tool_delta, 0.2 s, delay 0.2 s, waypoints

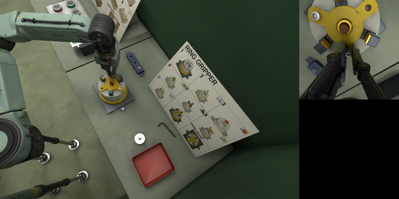R -101 631 358, 0 100 0, -99 0 12, 9. Base. Camera 760, 10 93 35, 99 -11 0

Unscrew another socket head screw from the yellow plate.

R500499499501500394491 B500500499
